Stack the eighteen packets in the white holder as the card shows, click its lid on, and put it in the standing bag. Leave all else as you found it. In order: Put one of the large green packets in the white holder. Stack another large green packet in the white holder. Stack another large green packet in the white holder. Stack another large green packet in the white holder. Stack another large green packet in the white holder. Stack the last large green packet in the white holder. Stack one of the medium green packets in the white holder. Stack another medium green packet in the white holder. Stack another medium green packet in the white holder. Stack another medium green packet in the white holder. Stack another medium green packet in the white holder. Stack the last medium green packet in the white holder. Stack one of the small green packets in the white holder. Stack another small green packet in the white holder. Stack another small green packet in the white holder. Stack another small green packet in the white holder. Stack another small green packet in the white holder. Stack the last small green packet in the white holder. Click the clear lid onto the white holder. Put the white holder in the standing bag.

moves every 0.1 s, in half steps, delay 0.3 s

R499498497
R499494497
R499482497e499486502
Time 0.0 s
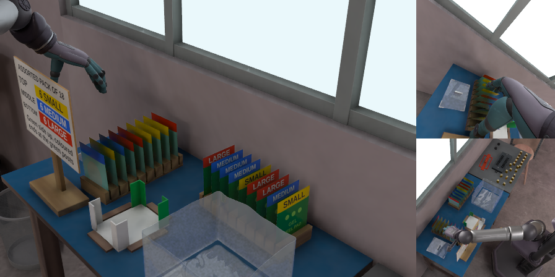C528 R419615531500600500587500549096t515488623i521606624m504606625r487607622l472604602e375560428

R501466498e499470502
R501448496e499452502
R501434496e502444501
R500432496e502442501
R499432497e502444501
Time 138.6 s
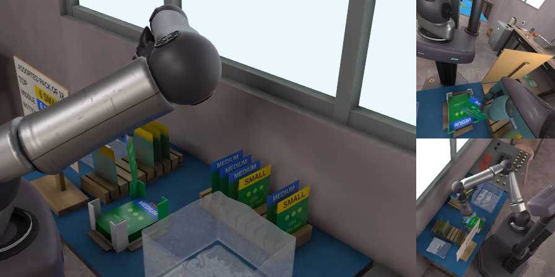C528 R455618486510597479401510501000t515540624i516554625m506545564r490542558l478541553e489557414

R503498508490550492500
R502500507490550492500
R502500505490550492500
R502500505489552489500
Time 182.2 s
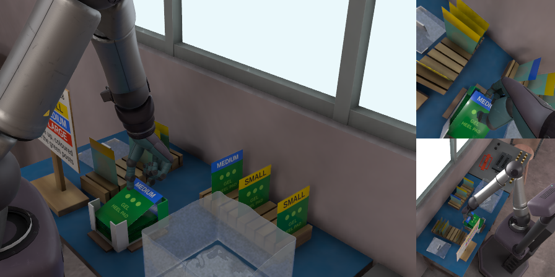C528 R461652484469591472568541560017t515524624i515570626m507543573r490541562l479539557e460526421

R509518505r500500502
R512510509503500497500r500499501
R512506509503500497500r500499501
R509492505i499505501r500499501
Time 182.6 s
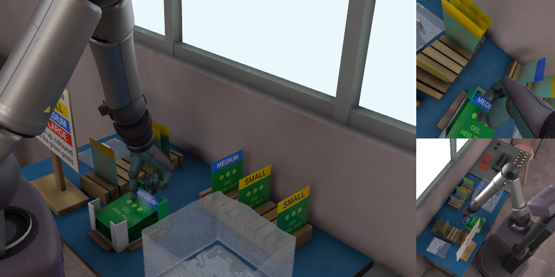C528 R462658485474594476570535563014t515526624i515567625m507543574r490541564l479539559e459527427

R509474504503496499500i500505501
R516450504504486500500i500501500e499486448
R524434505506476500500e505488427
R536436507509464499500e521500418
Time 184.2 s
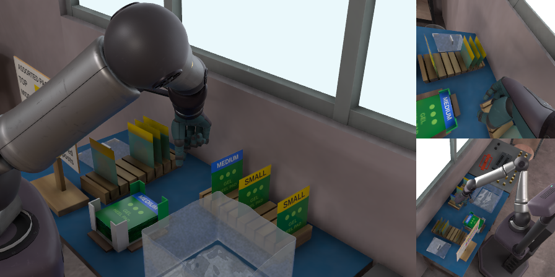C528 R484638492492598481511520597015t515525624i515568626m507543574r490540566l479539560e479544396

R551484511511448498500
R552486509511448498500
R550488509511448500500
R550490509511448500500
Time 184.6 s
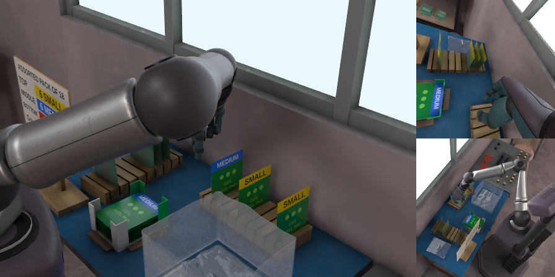C528 R493635494497599485483514598015t515525624i515568626m507543574r490540566l479539560e487558391

R550490510511448500500
R548492510511450500500e527564536
R544498508509454499500
R532510506507466498500
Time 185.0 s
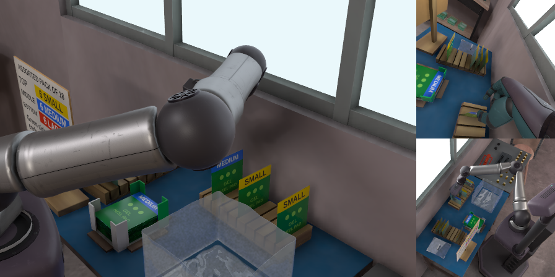C528 R502633496501600491457509590015t515525624i515568626m507543574r490540566l479539560e493569392

R520520503504478500500
R508520501
hold
hold
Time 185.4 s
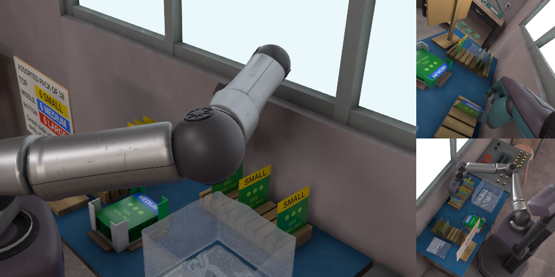C528 R508633498502600496437505577015t515525624i515568626m507543574r490540566l479539560e497578397

hold
hold
R498504499t500506500i500495500
R498512499t500511500
R499520497i500494500
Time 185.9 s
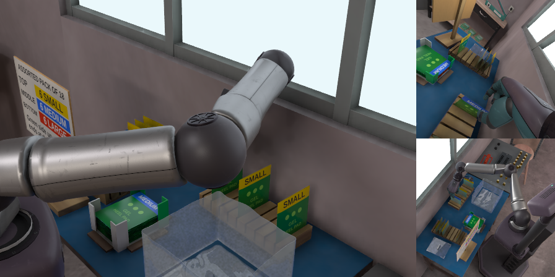C528 R509635498502600497435504576015t515525624i515568626m507543574r490540566l479539560e497581399

R499526497t500504500i501494500
R501526496i500498500
R501522496501500498500t500504498i501494498m500500499r500500499l500500499
R501514496t500499500i500499500m500501500r499500500l500499500
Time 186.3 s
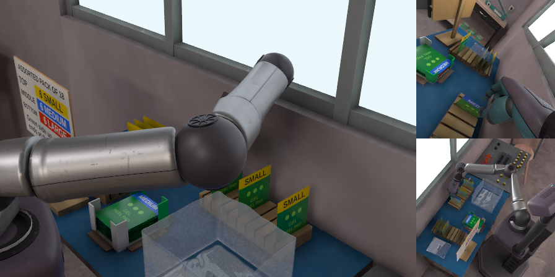C528 R509637498502600496435504576002t515535624i515562626m507543574r490540566l479539560e498581399

Rt500503499i501495499m500500499l500500499
Rt500504499i501494499m500500497r500500497l501500497
hold
Rt500504499m500500497
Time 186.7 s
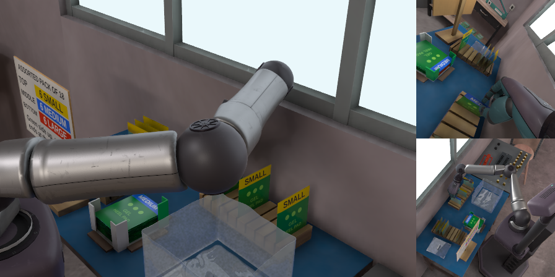C528 R510641497503600497435504576000t515536624i516558625m507544574r490540565l478539559e498583398

Rm500500497r500500497l500500498
Rt500504499i500497499m500500497l500500498
Rm500500497r500500497l500501498
Ri500496499m500500497r500501498l500501498
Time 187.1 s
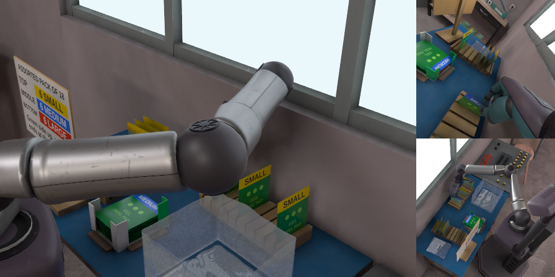C528 R510641497503600497435505576000t515538623i517554625m507543570r490540562l479539556e498583398

Rm500500497r500501498
Rt501504499m500501498l500501498
Rt501505499r500501499
R498498499
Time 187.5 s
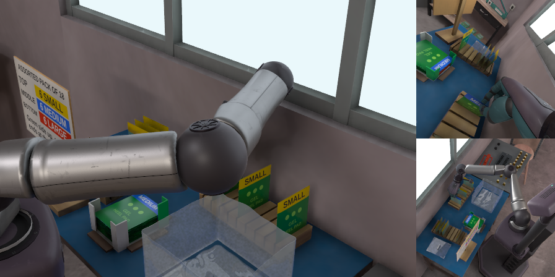C528 R510641497503600497435505576000t515539623i516554625m507544566r490540559l479540554e498583398

R498486499
R498470499t500505499i501495498r499501499
R497442501e496478505
R493418502e493466506
R485404501496508500500e490454505
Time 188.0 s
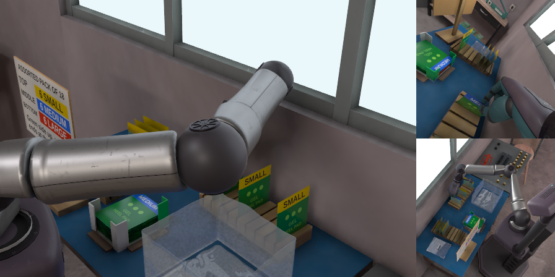C528 R510640497503600497435505576000t515539624i516554625m507545565r490542558l478541552e498583398

R475402499491518501500
R460428498487530501500
R449458493484538502500
R443482491481544504500
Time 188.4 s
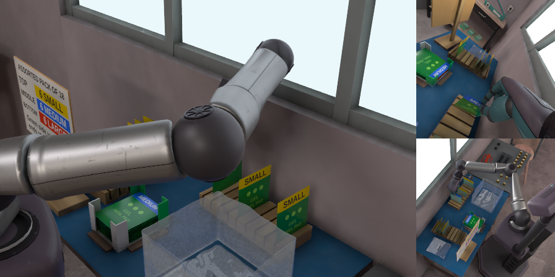C528 R509628498503600496436505577000t515539624i517554625m507545565r490542557l478541552e497578399

R442494490481548504500
R439498492480548503500
R439498492480548503500
R440498490480548503500
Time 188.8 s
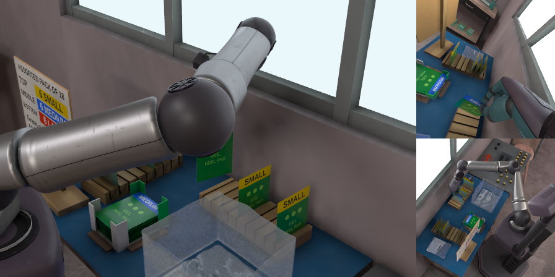C528 R501621497500599486453512587000t515539624i517554625m507545565r490542557l478541552e493567397

R442498490480550503500e463436503
R442498489480550503500
R442498490480548503500
R442498489480548503500
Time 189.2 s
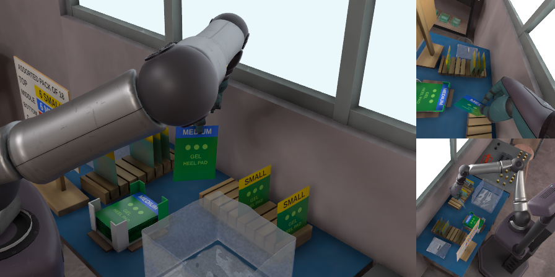C528 R491621495493597476477522595000t515539624i517554625m507545565r490542557l478541552e488556396

R442498490480548501500
R442498489480548501500
R442498489480548501500
R442498489480548503500
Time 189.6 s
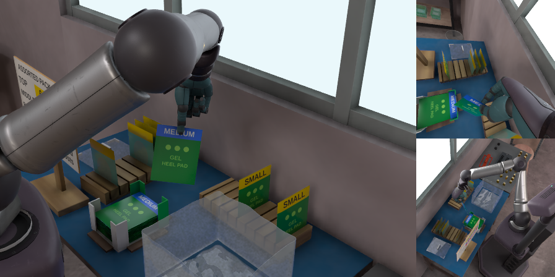C528 R482621493484594468502532595000t515539624i517554625m507545565r490542557l478541552e481546398

R442498489480550503500e449450526
R442496489481550504500
R443498487480548503500
R445512487482544502500t501506498
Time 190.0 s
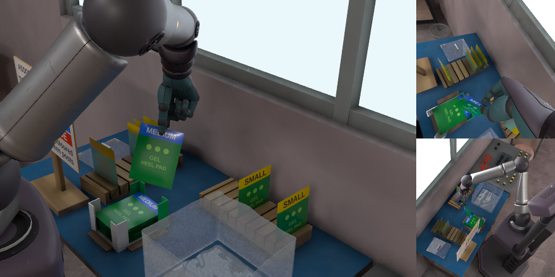C528 R473620492474590464526543587000t515539624i517554625m507545565r490542557l478541552e472536401

R453528488484538502500
R467540492489528502500
R482540495
R491530496
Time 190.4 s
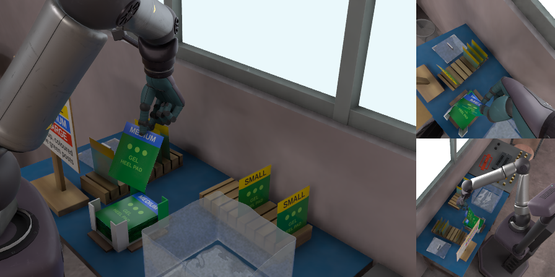C528 R464621490463585463546552573000t515539624i517554625m507545565r490542557l478541552e464529406

hold
hold
hold
hold
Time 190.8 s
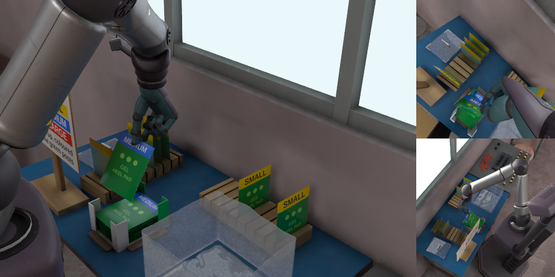C528 R460627490459583463552555566000t515540624i517554625m507545565r490542557l478541552e463528410

R508504490499502502500
R518514481498502506500
R526528465e524518481
R528538455
R516538457499500502500
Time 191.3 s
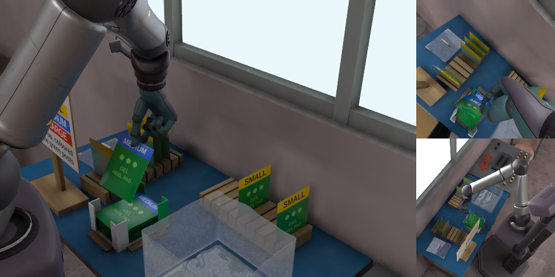C528 R460627489459583463552555566000t515540624i517554625m507545565r490542557l478541552e463528410

R505532465
R493520474
R486512480
R479504483
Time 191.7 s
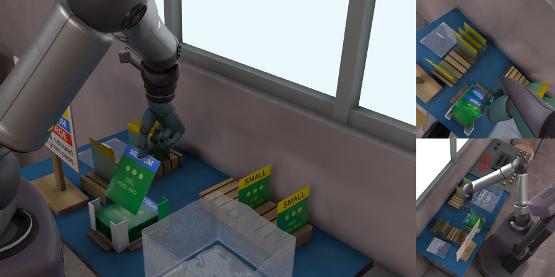C528 R464632484457582462551557565000t515540624i517554625m507545565r490542557l478541552e467530407

R473502487
R475500488499502497500
R478502485495506496500
R481504482492514493500
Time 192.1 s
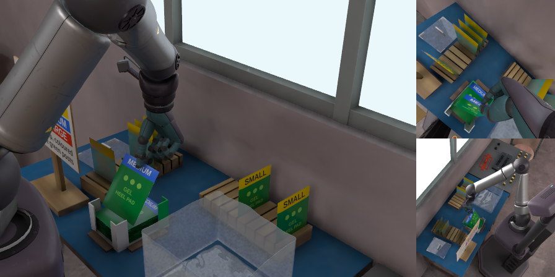C528 R463635480456582462551557565000t515540624i517554625m507545565r490542557l478541552e466530406

R484504481489522489500
R487506484487526489500
R490504488487524489500
R495504492492516493500
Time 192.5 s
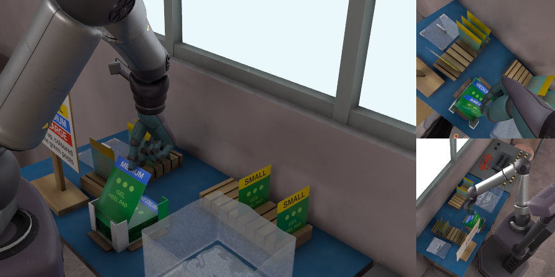C528 R459636478457582462554557562000t515540624i517554625m507545565r490542557l478541552e463527406

hold
hold
hold
R499498497
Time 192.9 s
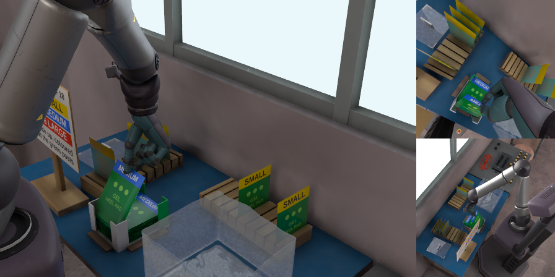C528 R458637476457582462564558551000t515540624i517554625m507545565r490542557l478541552e457524410

hold
R499500497t501504499i500496499
R498506499501500498500t500501500i500499500
R498514499504498495500t500499500i500501500e506504502
R504522506509496493500t500497500i500503500
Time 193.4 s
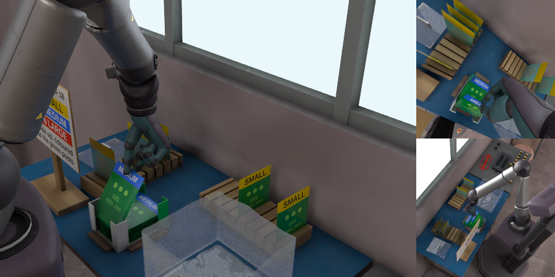C528 R458637476457582462565557550000t515540624i517554625m507545565r490542557l478541552e457524410

R511530511512496490500t500495500i500505500
R518536515515494489500t500488500i499512500m500499503r500499504l500499503
R521542517515494489500m500499505
R521550517516494487500m500501504
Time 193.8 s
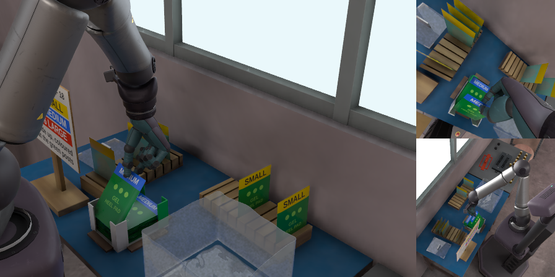C528 R458639477459584464566555552000t515537624i516556625m507545565r490542557l478541552e458524411

R518554515514494486500m499501504r500500502l501498503
R513556511514496486500m500500502r500500502l501498503
R510554508513496488500m500500502r500500502l501499503
R507548505513498488500m500500502r500500502
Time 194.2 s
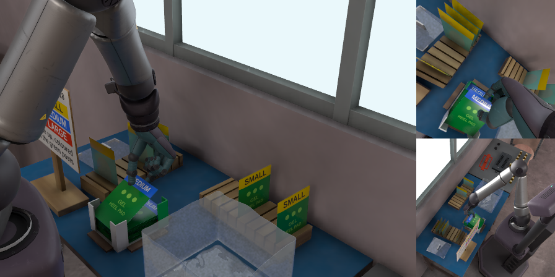C528 R462647480466589469567546558014t515527624i515567625m507544569r490541561l478540555e460525414

R506540502511498489500r500500502
R505528504m500500502r500500502l500501501e502506529
R507518505
R512510509503500497500m500499501r500499501l500500501
